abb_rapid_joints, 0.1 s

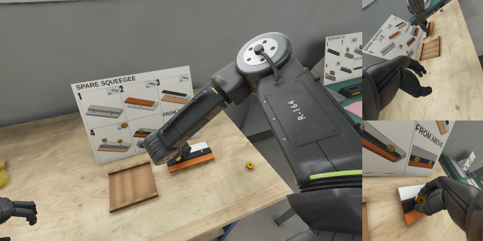R joints 108 19 -133 117 68 -81 152, 457 -130 918, 1 1 -100, 62 -78 -1, 19, tips 12 23 105, 20 55 105, 5 56 105, -9 36 47, -18 35 42. L joints 116 100 -118 138 96 -56 -19, 342 272 1010, 0 0 -100, -57 82 0, 34, tips 12 -16 104, 20 -62 105, 5 -62 105, -8 -34 56, -18 -33 50. Torso joints 748. Base. Head -20 43. Camera 131 -25 1424, 69 -25 -68, -34 -94 0
T_ROB_R: MoveAbsJ [108.5,19.0,-133.0,116.9,68.3,-80.6,152.3], vmax, fine, tool0;
T_ROB_R: g_MoveTo 19.4;
T_ROB_R: Set_thumb [12.4,23.4,104.5];
T_ROB_R: Set_index [19.8,54.8,105.0];
T_ROB_R: Set_middle [5.3,56.1,105.4];
T_ROB_R: Set_ring [-8.5,36.0,46.8];
T_ROB_R: Set_little [-18.3,35.2,42.3];
T_ROB_L: MoveAbsJ [115.9,100.1,-118.2,138.1,96.4,-56.1,-19.4], vmax, fine, tool0;
T_ROB_L: g_MoveTo 33.6;
T_ROB_L: Set_thumb [12.4,-16.2,104.3];
T_ROB_L: Set_index [20.0,-62.4,105.4];
T_ROB_L: Set_middle [5.4,-62.3,105.1];
T_ROB_L: Set_ring [-8.2,-34.0,55.5];
T_ROB_L: Set_little [-17.7,-33.2,49.9];
Set_torso [748.1];
Set_base [0.0,0.0,0.0];
Set_head [-20.2,43.0];

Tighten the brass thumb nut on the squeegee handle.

T_ROB_R: MoveAbsJ [108.9,16.4,-133.5,114.0,74.2,-81.4,155.8], vmax, fine, tool0;
T_ROB_R: g_MoveTo 4.9;
T_ROB_R: Set_thumb [15.2,40.5,99.5];
T_ROB_R: Set_index [18.3,46.3,102.7];
T_ROB_R: Set_middle [4.9,47.2,102.1];
T_ROB_R: Set_ring [-9.0,35.5,47.2];
T_ROB_R: Set_little [-18.0,35.2,42.3];
T_ROB_L: MoveAbsJ [115.9,100.1,-118.3,138.2,96.3,-56.0,-19.3], vmax, fine, tool0;
T_ROB_L: Set_thumb [12.5,-16.2,104.4];
T_ROB_L: Set_index [20.0,-61.7,105.4];
T_ROB_L: Set_middle [5.5,-62.4,105.2];
T_ROB_L: Set_ring [-8.2,-33.6,55.2];
T_ROB_L: Set_little [-18.3,-33.3,49.1];
Set_base [-0.1,0.0,0.0];
